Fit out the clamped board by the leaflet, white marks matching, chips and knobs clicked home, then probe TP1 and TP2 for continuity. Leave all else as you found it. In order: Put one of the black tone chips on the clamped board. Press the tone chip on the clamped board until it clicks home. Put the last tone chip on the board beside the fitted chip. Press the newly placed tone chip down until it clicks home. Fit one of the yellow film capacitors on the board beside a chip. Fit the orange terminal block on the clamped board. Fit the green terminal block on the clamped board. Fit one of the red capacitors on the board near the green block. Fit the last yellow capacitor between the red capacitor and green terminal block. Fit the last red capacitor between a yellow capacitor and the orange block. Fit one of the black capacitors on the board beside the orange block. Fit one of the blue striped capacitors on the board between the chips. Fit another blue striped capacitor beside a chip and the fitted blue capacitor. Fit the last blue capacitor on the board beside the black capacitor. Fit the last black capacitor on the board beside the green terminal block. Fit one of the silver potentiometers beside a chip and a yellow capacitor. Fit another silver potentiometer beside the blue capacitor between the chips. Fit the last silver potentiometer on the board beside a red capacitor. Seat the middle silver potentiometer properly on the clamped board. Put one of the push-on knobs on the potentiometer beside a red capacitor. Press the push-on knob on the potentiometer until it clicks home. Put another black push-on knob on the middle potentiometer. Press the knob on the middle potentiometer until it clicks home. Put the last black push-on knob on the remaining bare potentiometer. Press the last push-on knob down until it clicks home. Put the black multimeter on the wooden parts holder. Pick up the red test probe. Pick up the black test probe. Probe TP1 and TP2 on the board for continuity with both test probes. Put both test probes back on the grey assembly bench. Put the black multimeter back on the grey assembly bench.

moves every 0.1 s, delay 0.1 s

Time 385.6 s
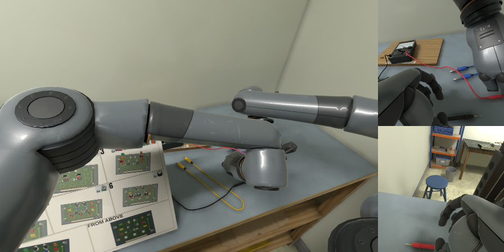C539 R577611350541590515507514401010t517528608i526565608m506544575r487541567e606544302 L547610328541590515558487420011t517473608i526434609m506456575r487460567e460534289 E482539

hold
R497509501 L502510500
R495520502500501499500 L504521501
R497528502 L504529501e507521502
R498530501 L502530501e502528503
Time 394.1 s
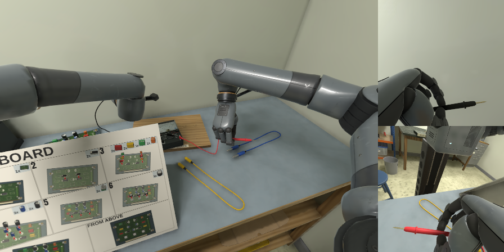C539 R535598351525597492448507415000t517535608i524553608m506544567r487542560e592544314 L432579399469567567550572451000t517465608i524448609m506456565r487458559e425524283 E482539

R461484505502518506500m500500499 L453522482491508500500
R462484506503519506500 L453521481489506500500
R463485507503519505500 L455519482487504501500t501497499e472500481
R463487509503518505500 L456517482487502501500t501498499i500503498m500500501r500500501e477500483
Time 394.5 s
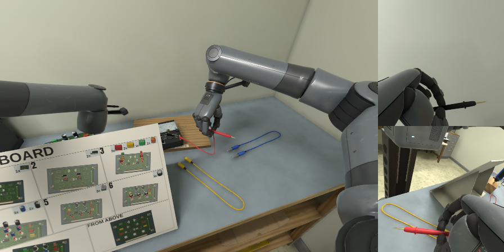C539 R518590354515598489426504432000t517535608i524553609m506544566r487542558e588543316 L412589391477576561542564436000t517465607i524448609m506456565r487458558e410522274 E482539

R463488510503518505500 L459515484488500500500t501497499m500500502e486498487
R463489511503518505500 L463513486488499500500t501498499e493497492
R464490512503519504500 L466512488488498501500t501497499r500500501e493500494
R464491513504519504500 L467511488488498501500i500504498e489506493
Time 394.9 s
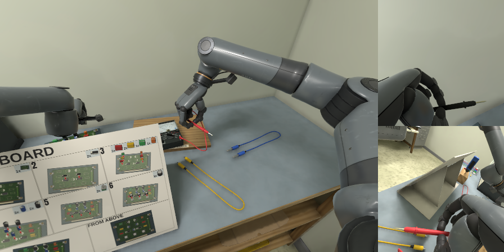C539 R502585357506599489411500455000t517535608i524553609m506544565r487542558e584542318 L394597384477586546541551425000t518465608i524448609m506456567r487458559e403522268 E482539

R464493514504518505500 L469511489488497500500e489509494
R463494514504518505500 L473509491490497500500i500503498
R464495516504519504500 L483505495493499500500m500500501r500500501
R465497516504519504500 L493502497
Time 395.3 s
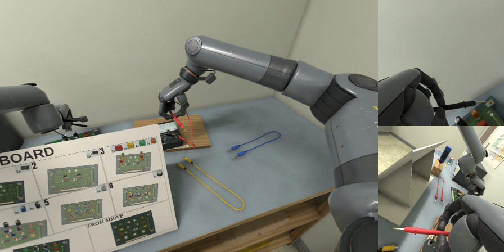C539 R486581363498600492402496481000t517535608i524553609m506544565r487542558e580541320 L381602379475592531544539419000t518465608i524448609m506456567r487458560e400525266 E482539

R465498517505519505500
R464500517505518505500
R463501517505518505500
R463504518505518505500e480496505
